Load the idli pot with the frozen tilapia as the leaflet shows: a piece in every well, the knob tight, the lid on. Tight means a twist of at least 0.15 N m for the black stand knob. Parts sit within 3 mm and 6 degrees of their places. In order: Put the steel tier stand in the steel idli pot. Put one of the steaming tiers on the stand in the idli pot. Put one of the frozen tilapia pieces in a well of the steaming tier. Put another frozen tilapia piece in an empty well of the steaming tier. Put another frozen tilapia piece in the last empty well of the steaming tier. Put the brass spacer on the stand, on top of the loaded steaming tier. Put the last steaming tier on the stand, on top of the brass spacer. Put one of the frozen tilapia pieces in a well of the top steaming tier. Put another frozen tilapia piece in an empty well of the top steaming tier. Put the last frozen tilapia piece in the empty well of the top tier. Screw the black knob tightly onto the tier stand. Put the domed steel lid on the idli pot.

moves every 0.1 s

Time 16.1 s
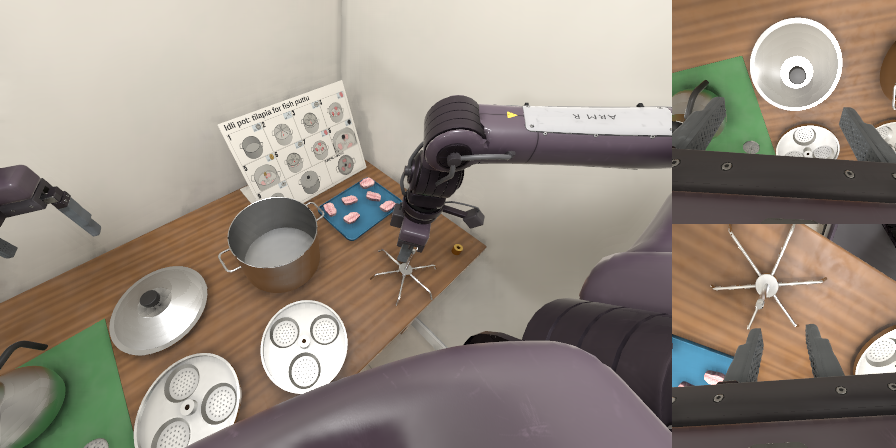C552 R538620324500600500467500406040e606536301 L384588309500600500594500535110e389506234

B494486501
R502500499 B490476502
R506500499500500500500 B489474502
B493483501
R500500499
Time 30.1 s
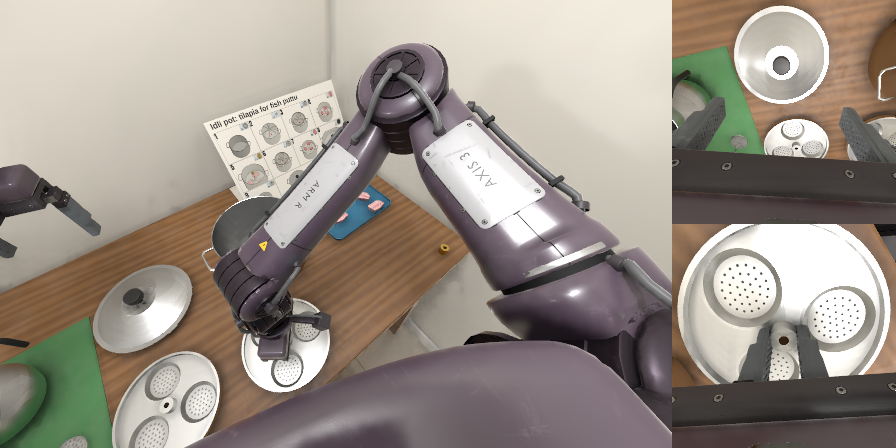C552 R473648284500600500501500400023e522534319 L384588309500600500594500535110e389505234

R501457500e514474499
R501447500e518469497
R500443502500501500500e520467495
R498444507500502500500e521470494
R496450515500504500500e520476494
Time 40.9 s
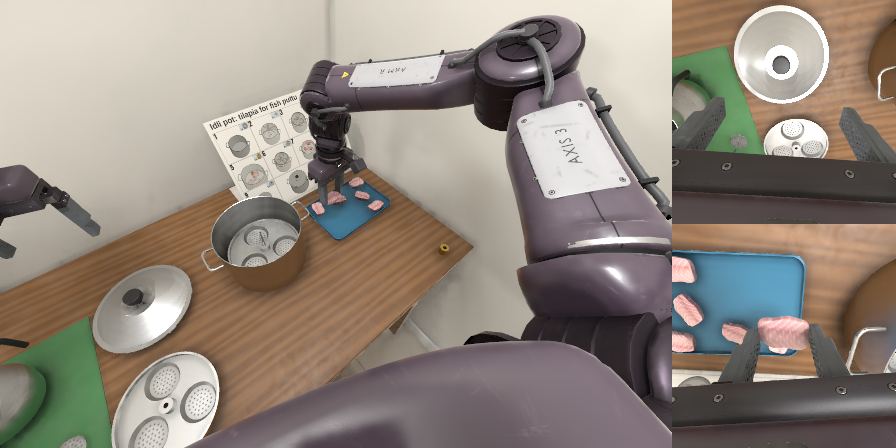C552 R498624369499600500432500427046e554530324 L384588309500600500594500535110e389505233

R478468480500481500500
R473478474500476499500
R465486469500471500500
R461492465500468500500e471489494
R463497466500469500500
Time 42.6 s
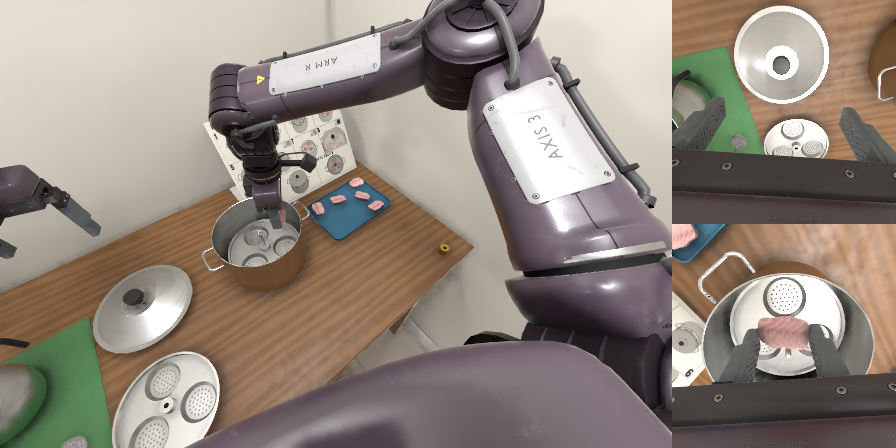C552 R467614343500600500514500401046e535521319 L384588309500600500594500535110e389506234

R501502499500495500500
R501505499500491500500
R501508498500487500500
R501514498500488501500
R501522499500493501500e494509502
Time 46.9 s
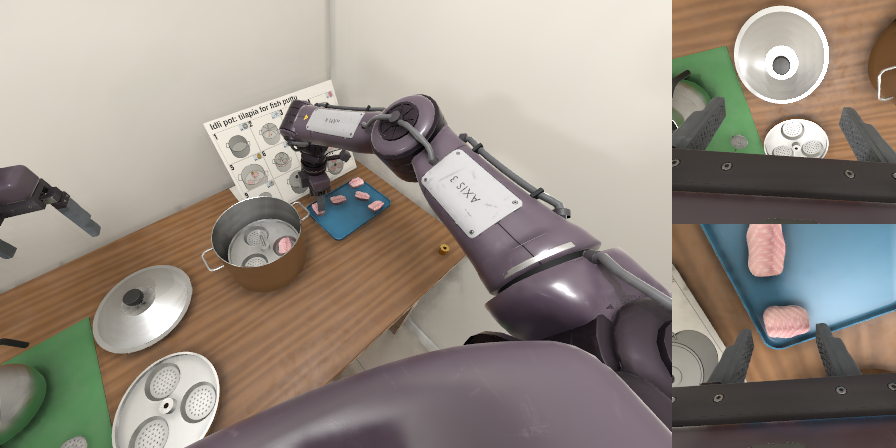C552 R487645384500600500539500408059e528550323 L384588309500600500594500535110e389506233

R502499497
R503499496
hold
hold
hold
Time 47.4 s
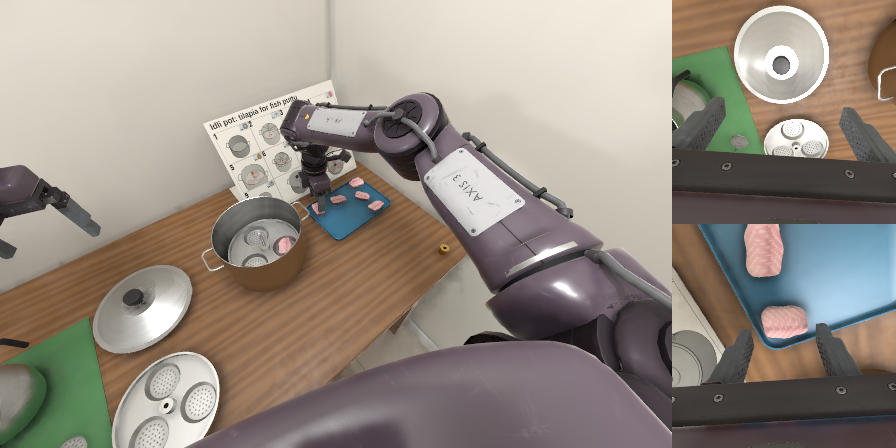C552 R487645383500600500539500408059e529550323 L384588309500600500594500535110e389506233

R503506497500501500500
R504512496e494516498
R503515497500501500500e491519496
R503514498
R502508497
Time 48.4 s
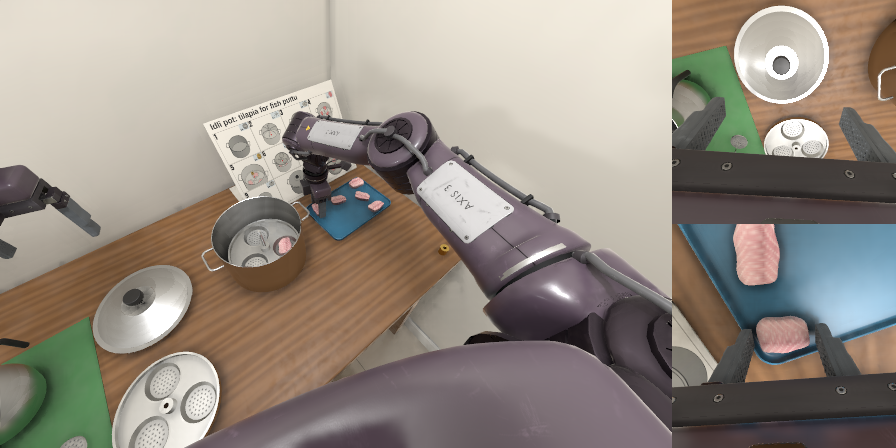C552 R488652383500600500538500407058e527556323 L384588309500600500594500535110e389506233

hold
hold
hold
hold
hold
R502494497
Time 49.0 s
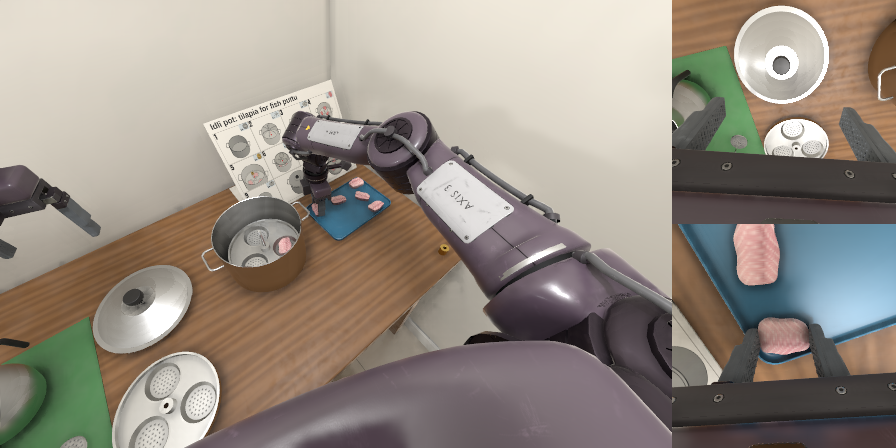C552 R488651383500600500538500407046e527556323 L384588309500600500594500535110e389506233

R502485497
R501471497
R500459494500499500500
R498450491500497500500
R496446488500496500500
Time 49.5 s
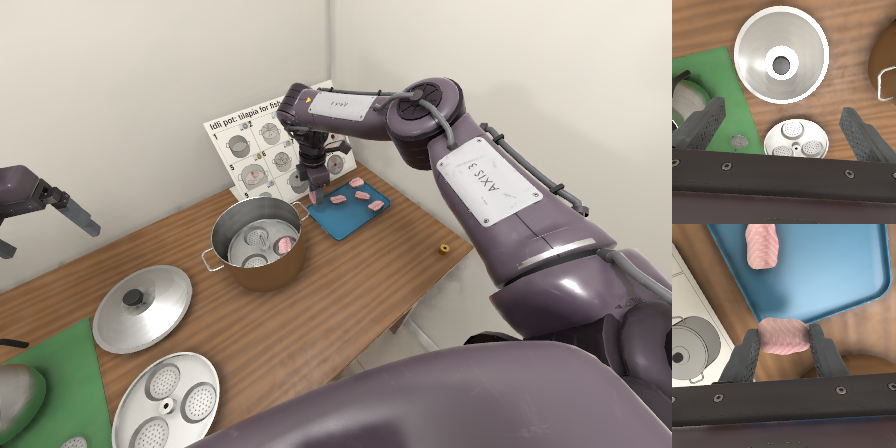C552 R487637382500600500539500408046e533543324 L384588308500600500594500535110e389505233

R494449485500495500500
R490456481499493500500
R483469472499488500500e495473492
R476482462500484500500e494476492
R472491455500482500500
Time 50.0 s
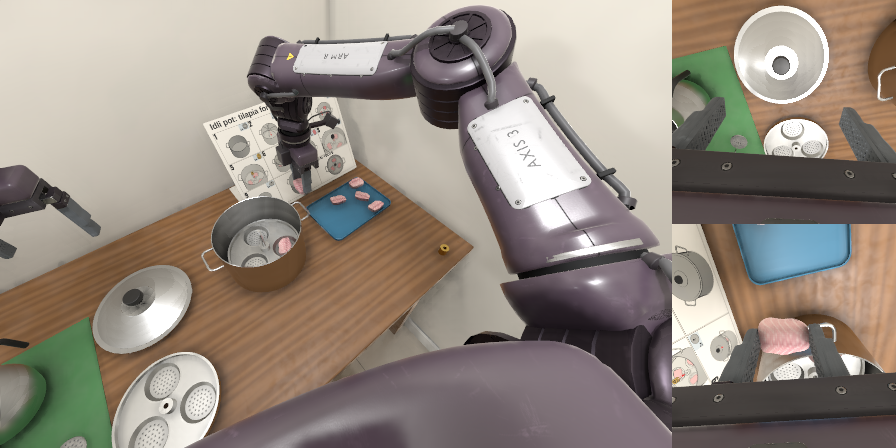C552 R479614371500600500554500416046e535527321 L384588309500600500594500535110e389506233

R469497452500481500500
R468500452500480500500
R468500452499480500500
R469499453499481500500
R471499455500481500500
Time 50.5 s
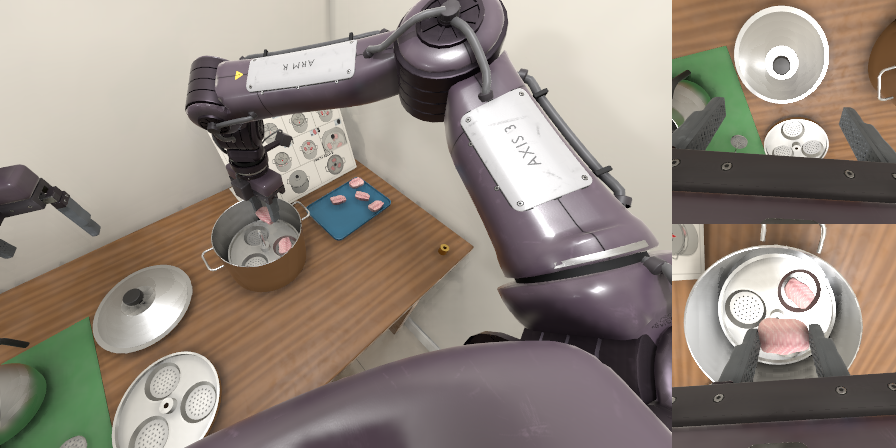C552 R459613342500600500583500444046e528524318 L384588309500600500594500535110e389505233

R476499463500484501500
R482500472500488501500e483497491
R489502482500493500500
R495504490500497500500
R499504495
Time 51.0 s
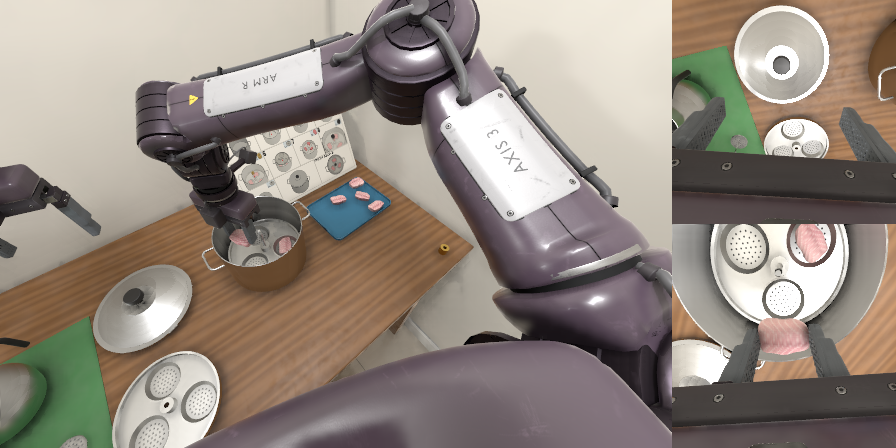C552 R449614329500600500592500462046e520523315 L384588309500600500594500535110e390505234

R501501498500499501500
hold
R502499499500500500500
hold
R501503500500497500500
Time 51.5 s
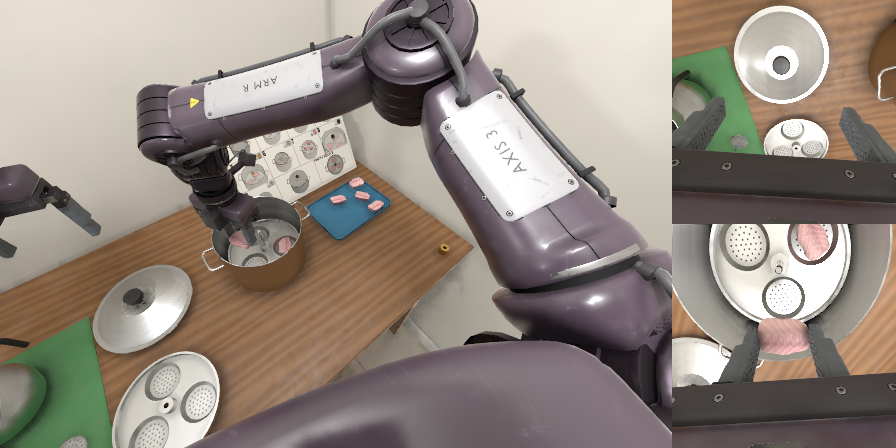C552 R449614329500600500593500463046e520523315 L384588309500600500594500535110e389505234

R501508501500495500500
R502519501500495500500
R502529501500497500500
R502539500
R502543499
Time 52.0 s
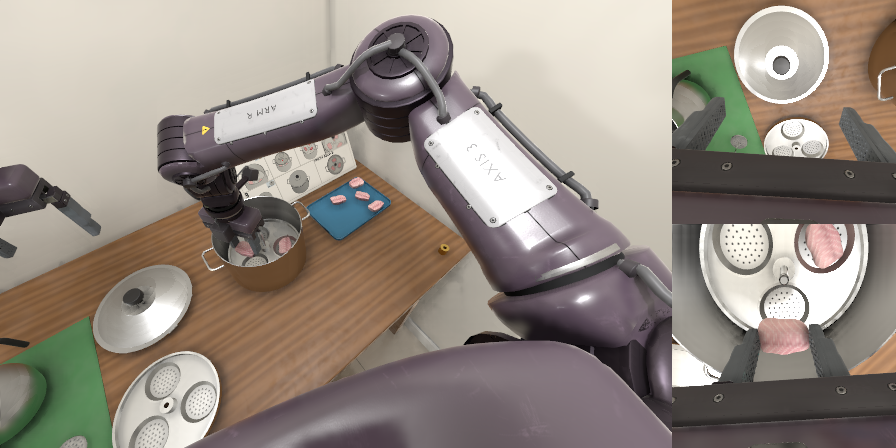C552 R449625329500600500595500469046e518530316 L384588309500600500594500535110e389505234

R501537498
R501527499
R502518499
R502512499500499501515
R502506499500499500513
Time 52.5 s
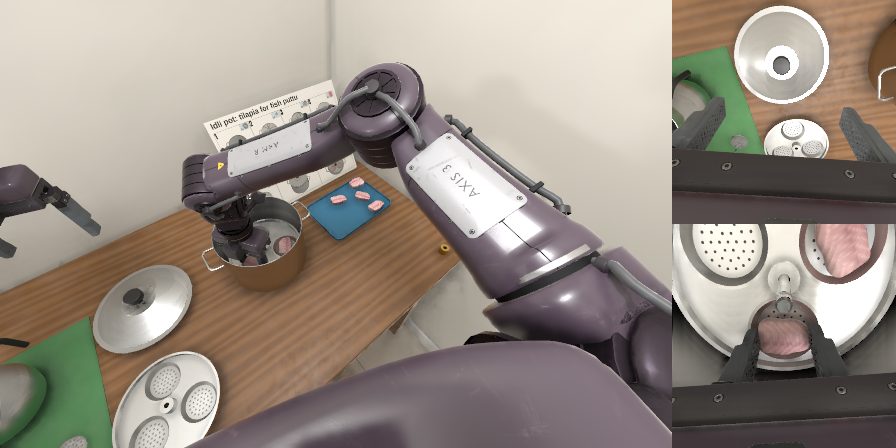C552 R449642329500600500595500470046e516539317 L384588309500600500594500535110e390505234

R502502500
hold
hold
hold
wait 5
R501499500
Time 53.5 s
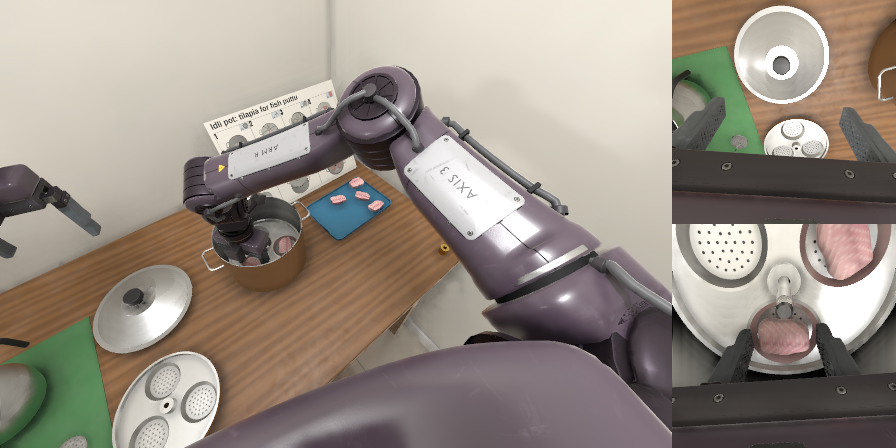C552 R449643329500600500595499470059e516540317 L384588309500600500594500535110e390505234

hold
hold
hold
R501493500
R501484500
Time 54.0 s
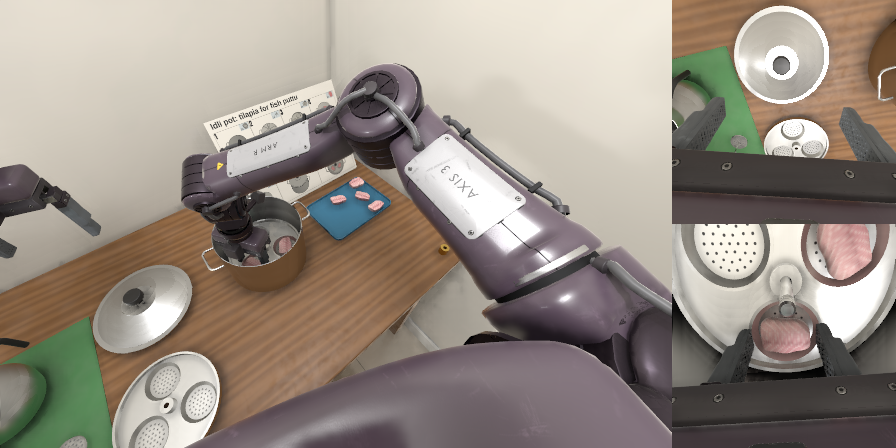C552 R449641330500600500595500470059e516539317 L384588309500600500594500535110e390505234

R502470499e503482498
R503458499500501501500e506473497
R504449501500503500500e508472496
R509448504500505500500
R517459509500511500500
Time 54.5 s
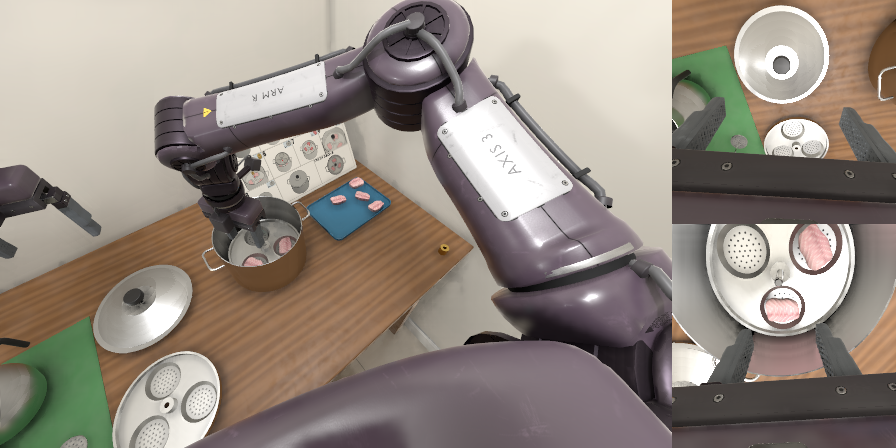C552 R451619331500600500594500466059e521525316 L384588309500600500594500535110e390506234

R526473516500518500500
R536487524499525500500e527492507
R545496530499531500500e530493507
R549500531500534500500
R550500532500535500500
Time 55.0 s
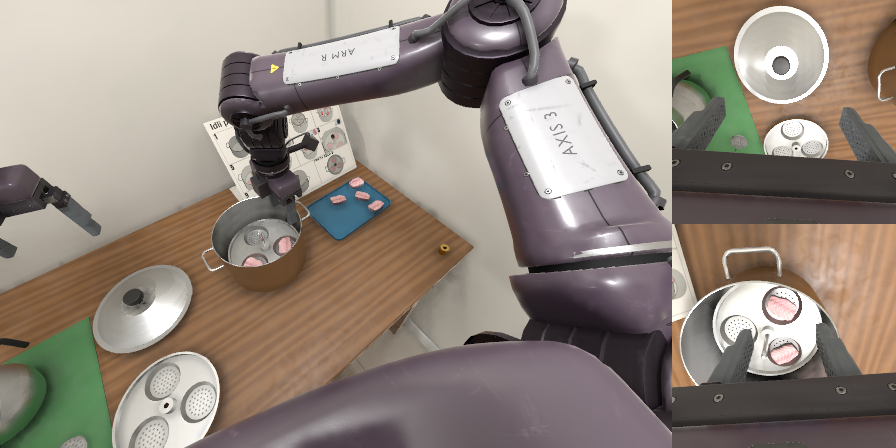C552 R473612346499600500560500420059e540521320 L384588309500600500594500535110e389505234

R550502532500535499500
R550504532500535499500
R548512531500534500500
R547520530500533500500e524514504
R546526530500532500500
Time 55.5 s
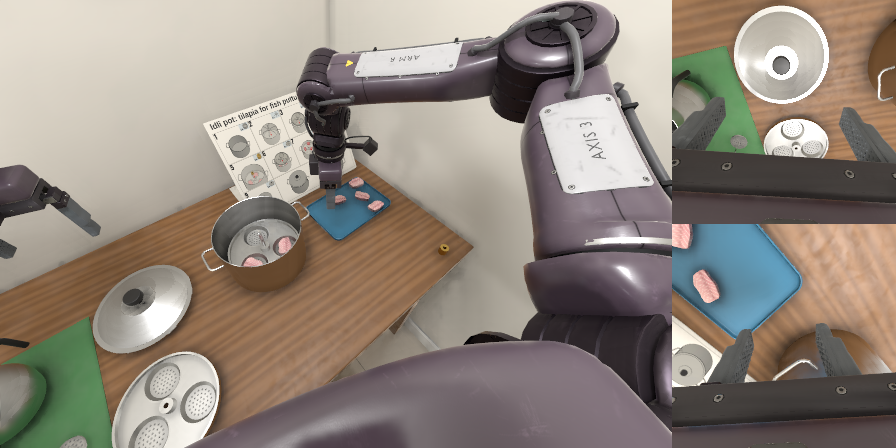C552 R500619364500600500497500400059e558527323 L384588309500600500594500535110e389506233

R543528529500531500500
R543530528501530499500
R543530527501530500500
R541528526501529500500
R539526525500528500500
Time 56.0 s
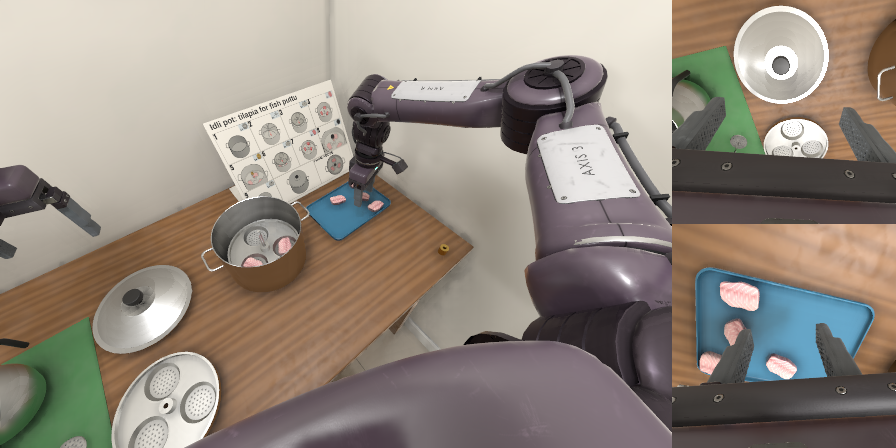C552 R523636379500600500442500418059e567539324 L384588309500600500594500535110e389506233

R533524521500523500500
R525520516501518500500
R516514510501512500500
R509508504500506500500
R503503501500502500500
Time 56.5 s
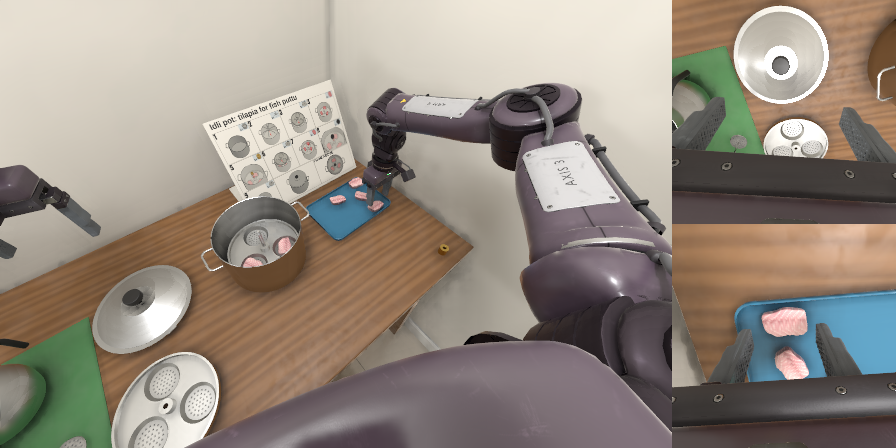C552 R534644386500600499423499436059e567547325 L384588309500600500594500535110e389506233

hold
R500499499501500500500
hold
hold
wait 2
R499499498
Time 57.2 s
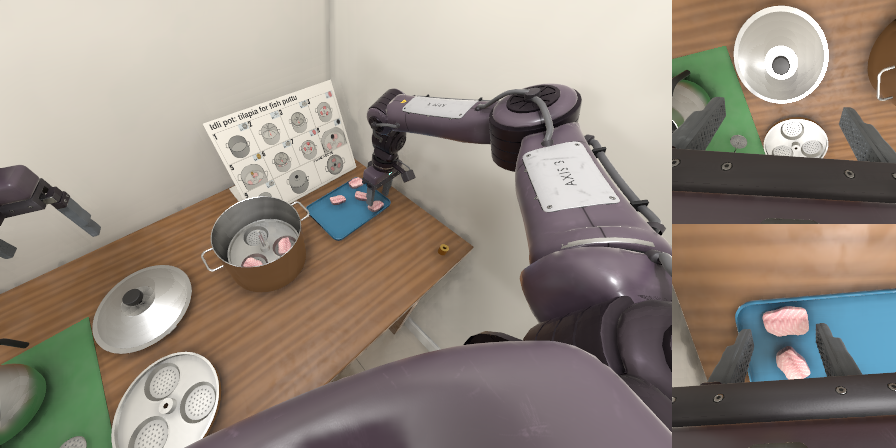C552 R534645387500600500423500436059e568547325 L384588309500600500594500535110e389506233

R499499497
hold
hold
hold
R500506498
R500513498
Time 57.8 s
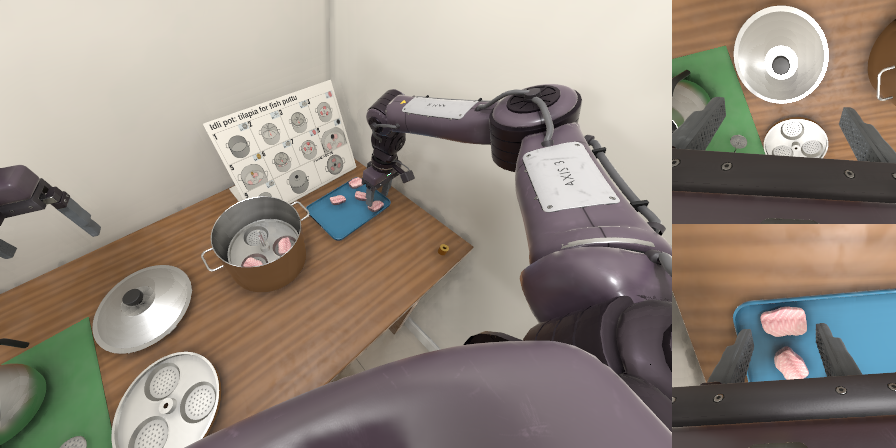C552 R533646386500600500423500436059e567548325 L384588309500600500594500535110e389506233

R501515498
R501513498
R500507499
hold
hold
R501499498500500500479
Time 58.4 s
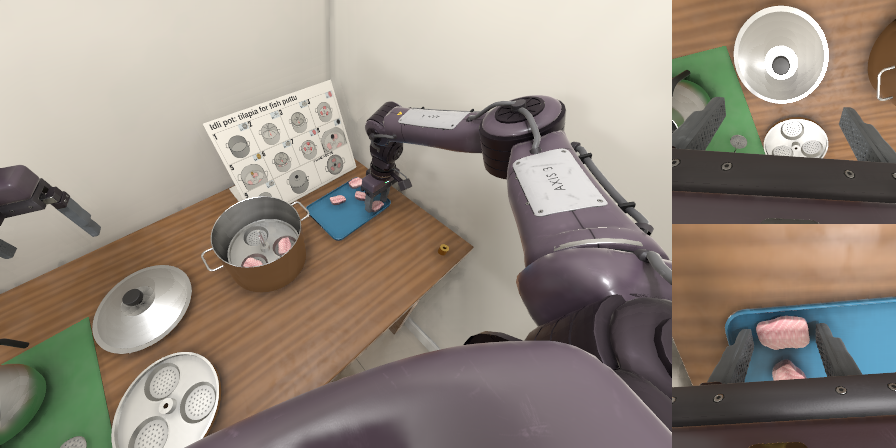C552 R533651386500600500423500436059e566551325 L384588309500600500594500535110e389506233

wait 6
R500500498500500500490
hold
hold
hold
hold
hold
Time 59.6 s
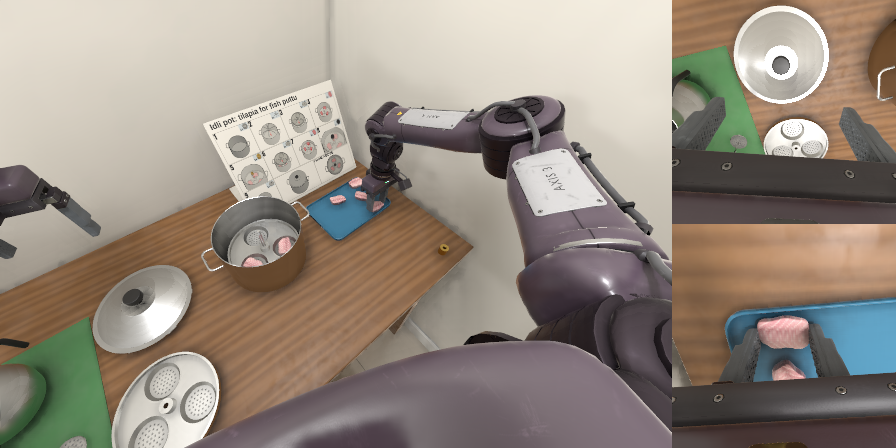C552 R533651386500600500423500436046e566551325 L384588309500600500594500535110e389506233

R501493499
R502486498
R504475492
R508467485
R515469477e526480491
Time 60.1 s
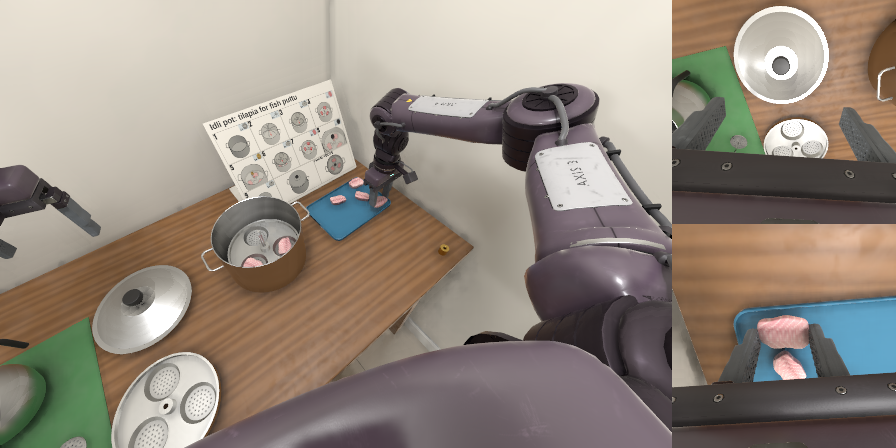C552 R535643384500600500423500436046e573546323 L384588309500600500594500535110e389505233

R518477472e530485488
R514485477
R509492486
R504496493
hold
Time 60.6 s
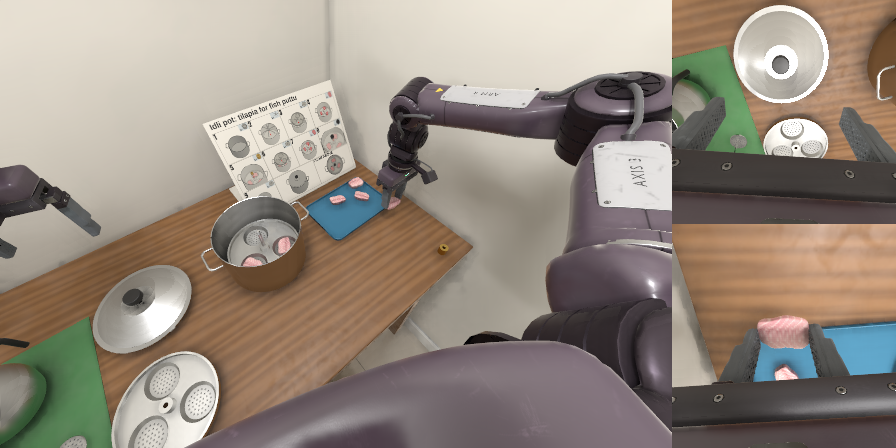C552 R541634374500600500423500436046e585541318 L384588309500600500594500535110e388506234

hold
hold
hold
B499507500
B496518499
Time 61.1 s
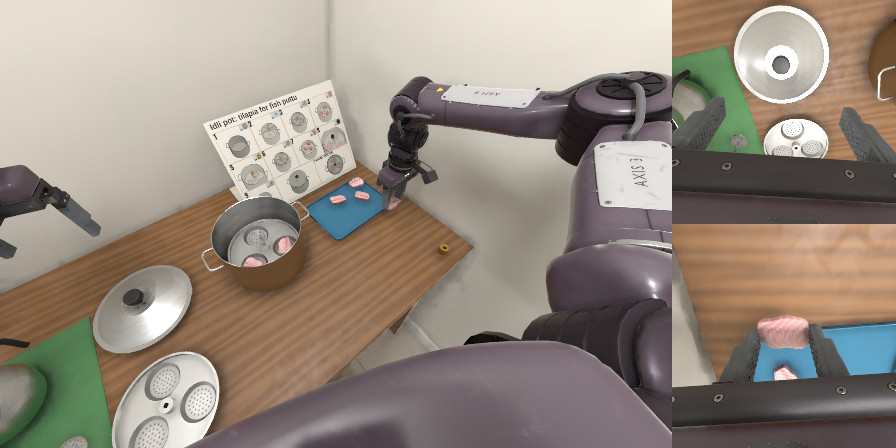C552 R541634373500600500423499436046e584541318 L384587309500600500594500535110e388506233

B494531499
B492542500
B491550500
B490554499
B490556499
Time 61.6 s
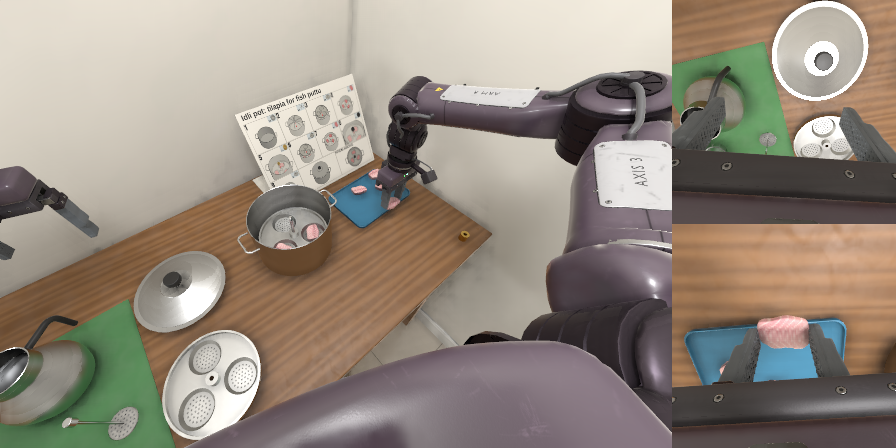C552 R541634373500600500423500436046e585541318 L384588308500600500594499535110e389506233

B490554499
B491549499
B492542499
B494532500
B496520500
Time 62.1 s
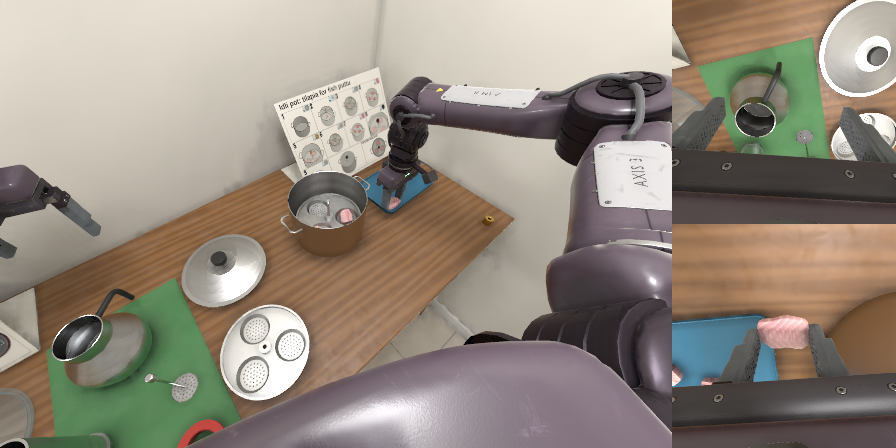C551 R542634374500600500423500436046e586541319 L384588309501600500594499535110e390506234

hold
hold
hold
R501500499
hold
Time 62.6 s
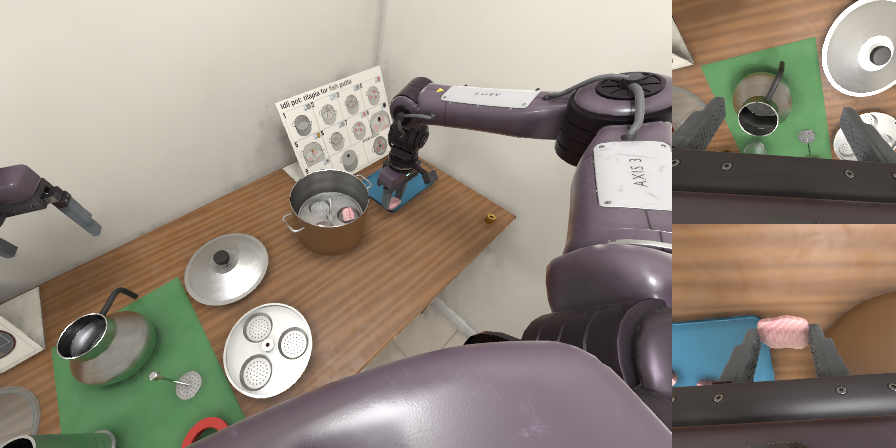C552 R541635373500600500423499436046e584541317 L384587309500600500594500535110e388505233

hold
hold
hold
hold
R500493499500499500500
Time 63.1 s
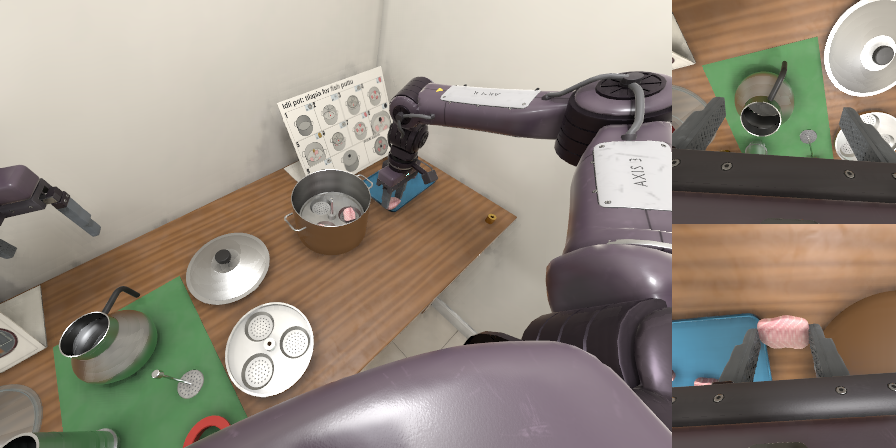C552 R541634374500600500423500436046e585541318 L384588309500600500594500535110e389506233

R498483499500497500500
R496469499500494500500
R495458498500491500500e494476498
R492459499500486500500e488471499
R488467500500479500500e484474500
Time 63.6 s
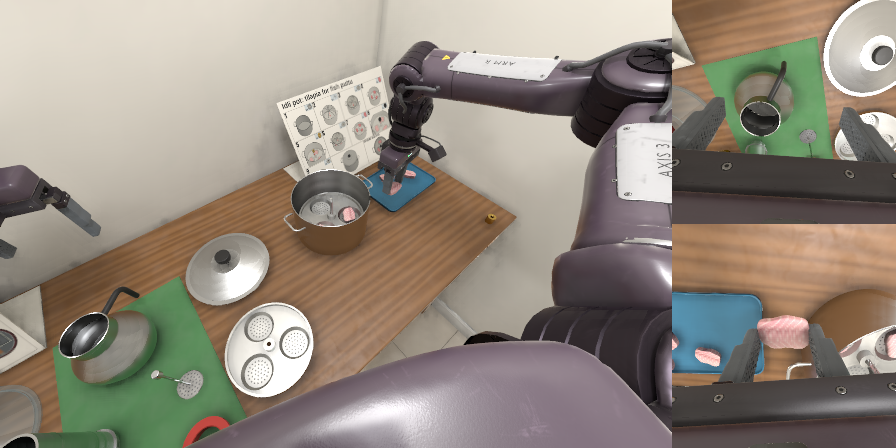C552 R539618374500600500434500425046e584532317 L384588309500600500594500535110e389506233

R482480500500469500500e479481503
R477492501500461500500e476488506
R474498501500455499500e473492507
R472499501501452500500e471492507
R471499501501450500500e472496507
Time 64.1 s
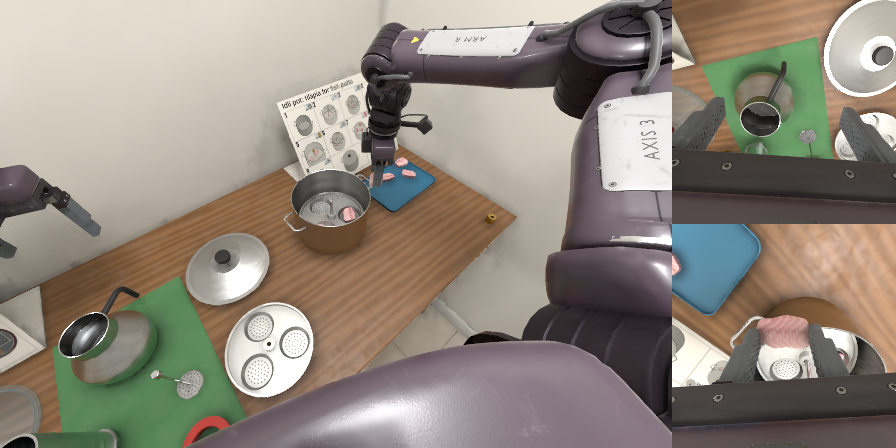C552 R527612375500600500496500400046e572524319 L384588309500600500594500535110e389505233

R471498501500450500500e471497506
R472499501500450500500e469496504
R472499501500449501500
R471499501500449501500e470501504
R471499501501450500500e469502503
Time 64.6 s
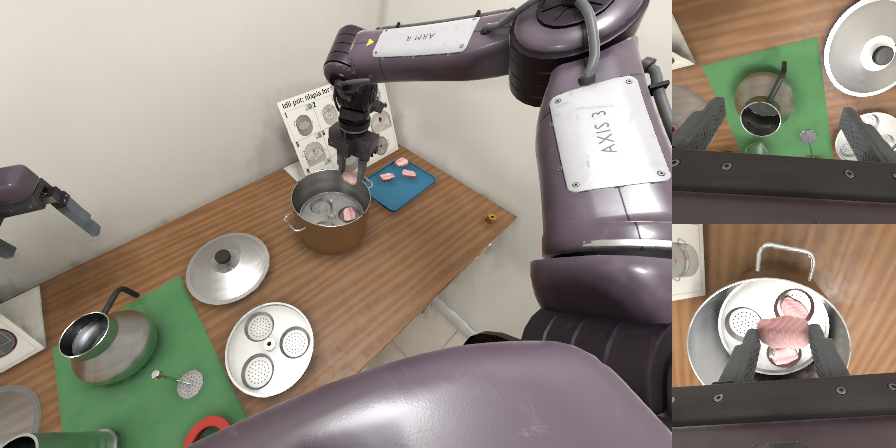C552 R511612376500600499581500441046e557521321 L384588309500600500594500535110e389505233

R472500501501450500500e469505503
R473499501501450500500e469506502
R474499501500453501500e470507501
R477500501500458501500e472507500
R481500500500465500500e475507499
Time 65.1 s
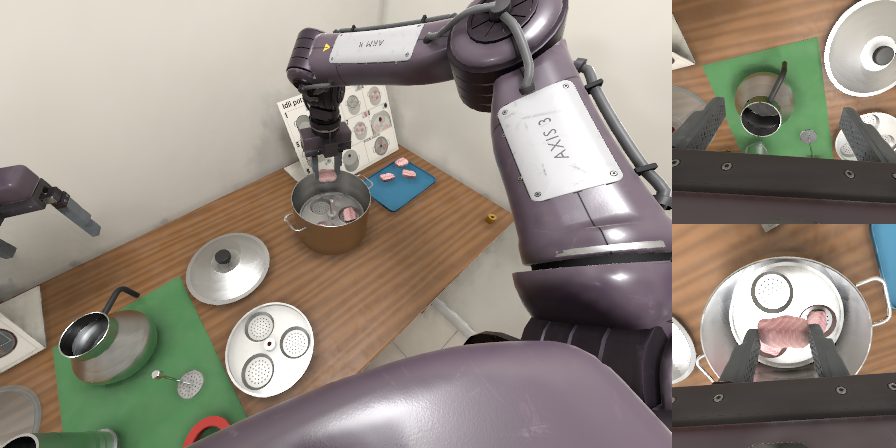C552 R494612378500600500593500537046e543523321 L384588309500600500594500535110e389505233

R486499500501474500500e480506499
R492503499500484500500e487508500
R498507499500492500500
R501505499
R502501499
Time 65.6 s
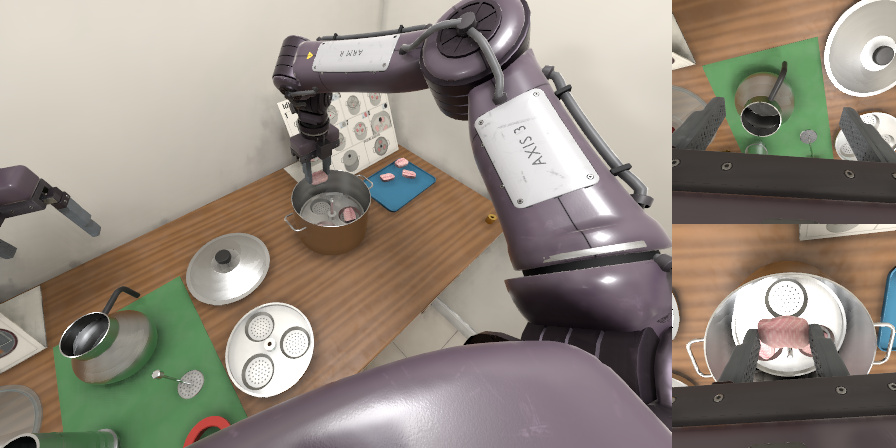C552 R489614378500600500579500562046e538526321 L384588309500600500594500535110e389506233

R502499498500500501500
hold
R502499499500500500500
R501500499
hold
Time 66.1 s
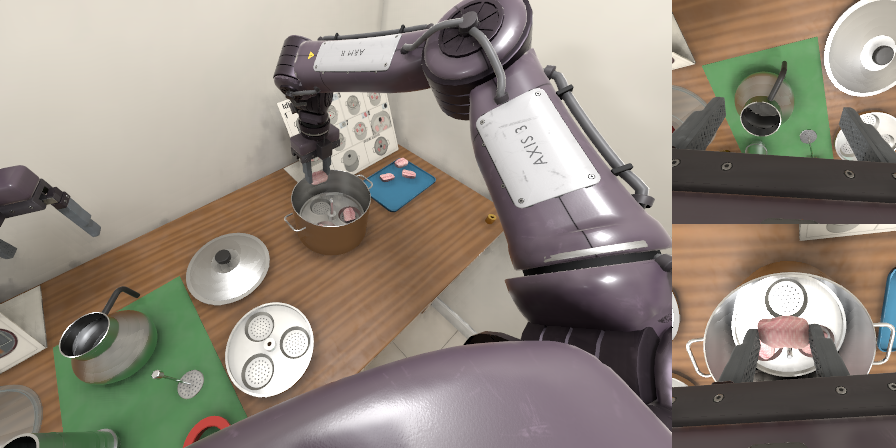C552 R489614378500600500578500562046e538526322 L384588309500600500594500535110e389506233

hold
hold
hold
R503499499
hold
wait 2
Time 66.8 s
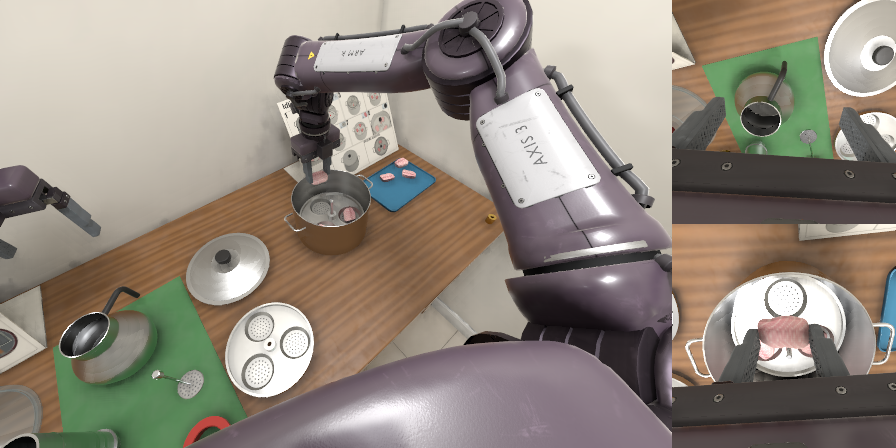C552 R490614378500600500578500562046e538526322 L384588309500600500594500535110e389506233

R503503498500496500500
R504508498500493500500
R504516499500494500500e497517505
R503526499500495500500
R502538499500497500500e496530507
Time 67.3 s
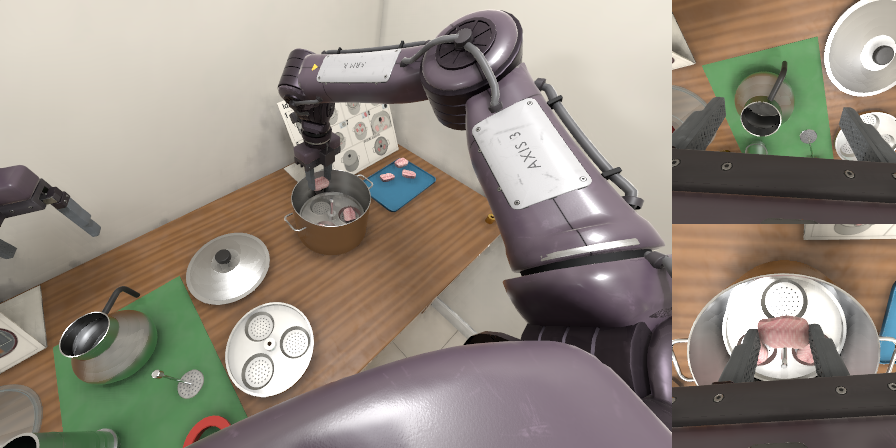C552 R490622378500600500572500569046e539530323 L384588309500600500594500535110e389506233

R502544499
R502540499
R501530499e493526502
R501520499e495521502
R502513498500500500515
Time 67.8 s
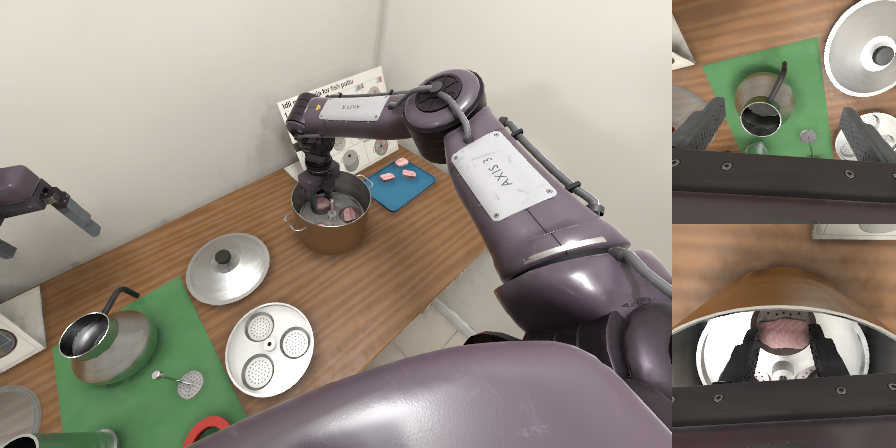C552 R491640378500600500572500570046e538544325 L384588309500600500594500535110e389506233

R502506498500500500513
R501502499
R501500499
hold
hold
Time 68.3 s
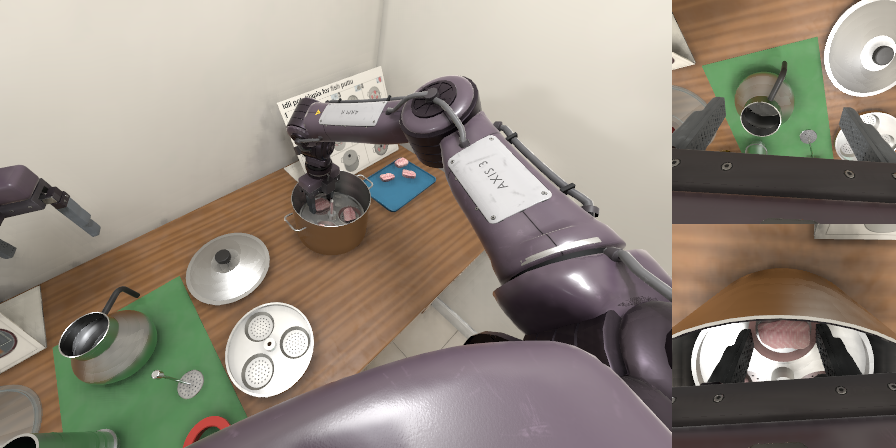C552 R490643378500600500572500570059e537545325 L384588309500600500594500535110e389506233

hold
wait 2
R502492499
R502483499
R501469498
R502457497
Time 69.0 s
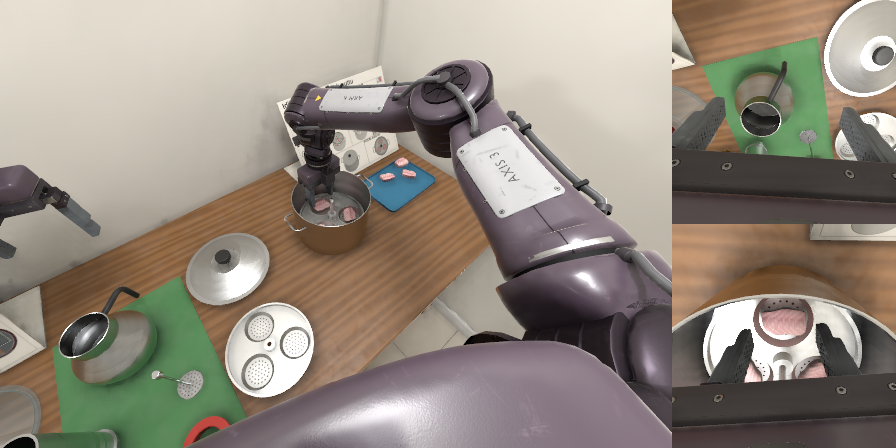C552 R490636378500600500572500570059e539541325 L384588309500600500594500535110e389505233

R508448498
R516447498500500500485
R531459497500501500500
R546475496499503500500
R557489497499503500500
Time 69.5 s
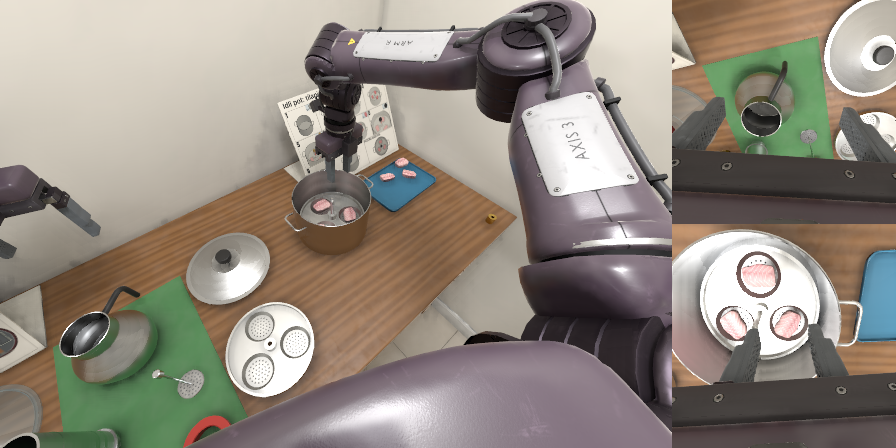C552 R506612378500600500574500568044e554527323 L384588309500600500594500535110e389506233

R561497498500503500500
R562500497500503500500
R562500496500503500500
R561502496500503500500e538501487
R561505496499504500500
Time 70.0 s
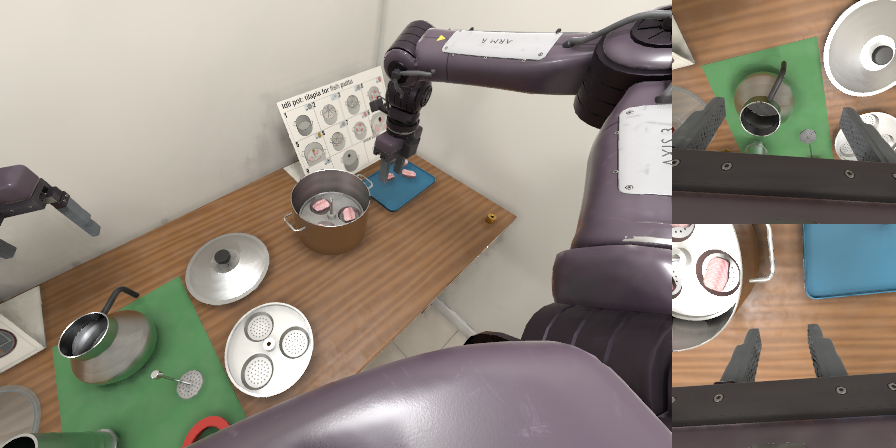C552 R540612376499600500578500563044e580526317 L384588309500600500594500535110e389505233

R560509496500504499500
R559515496500503499500
R558519497500503500500
R557521497500503500500
R557522496500503499500
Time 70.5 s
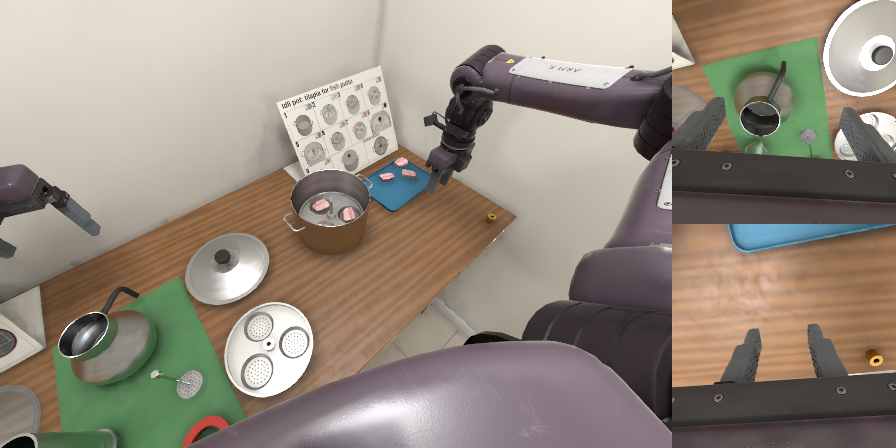C552 R570621375499600500581500559044e598533308 L384587309500600500594500535110e389505233

R556522496500503499500
R556521497500503500500
R556521496500503500500e512518492
R556521496501503500500e509520495
R555522496501503499500e504518499
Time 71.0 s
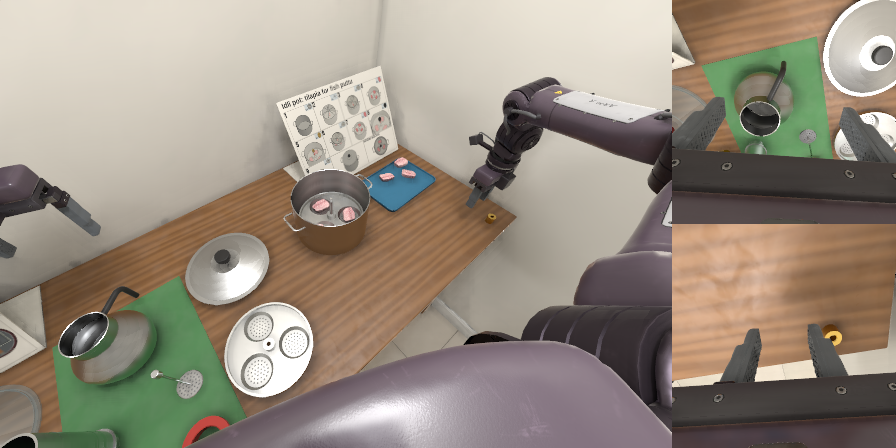C552 R605636373499600500585501553044e606543302 L384588309500600500594500535110e388506234

R549520497500503499500e500514503
R542519497e496513507
R527515499501501500500
R514510498
R506504498
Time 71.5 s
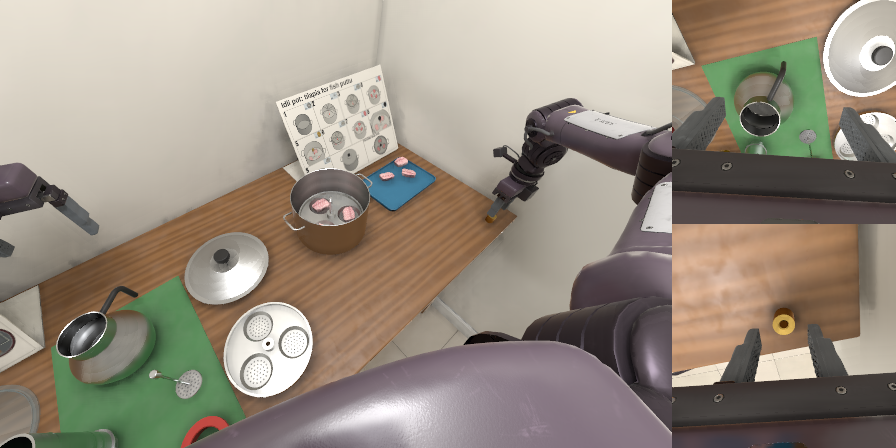C552 R621644372500600500586500551044e605548303 L384587309500600500594500535110e388505233

hold
hold
hold
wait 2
R498499498
R496498498
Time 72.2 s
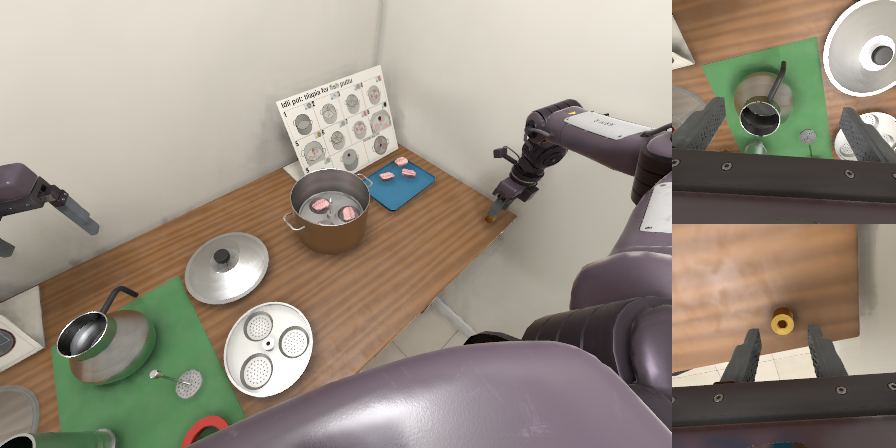C552 R621644372500600500586500551044e605548303 L384587309500600500594500535110e389505234

hold
hold
hold
R499503499
R499508499
R499513499500501500500
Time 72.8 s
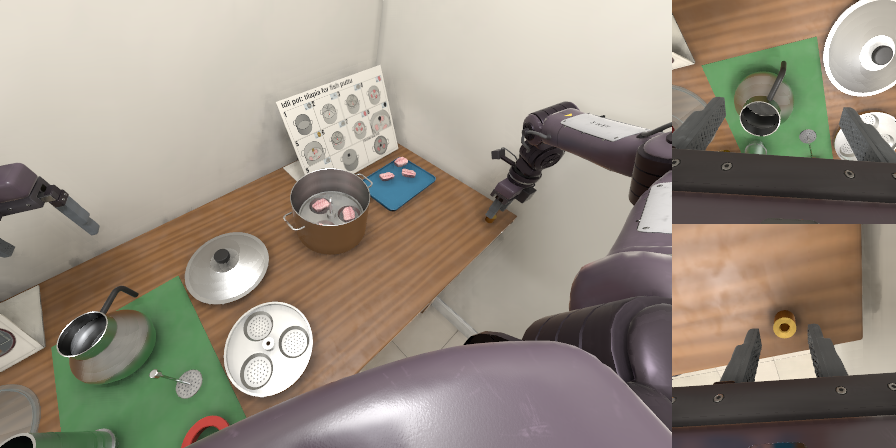C552 R621646372500600500586500551044e605549304 L384587309500600500594500535110e389505234

R499516499
R499514499e494513507
R499509499
R500505497
hold
